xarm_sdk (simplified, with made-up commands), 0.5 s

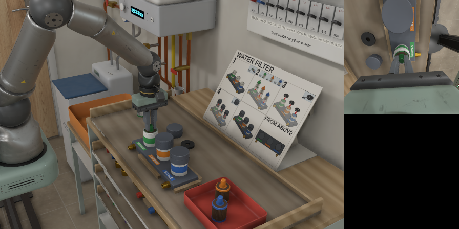R 447 -120 102, 0 0 -100, -100 0 0, 13. Camera -64 -1145 752, 44 76 -47, 86 -50 0
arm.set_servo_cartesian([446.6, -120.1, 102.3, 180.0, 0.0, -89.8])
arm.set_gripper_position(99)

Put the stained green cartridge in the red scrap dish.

arm.set_servo_cartesian([446.5, -125.0, 171.5, 180.0, 0.0, -89.8])
arm.set_gripper_position(0)
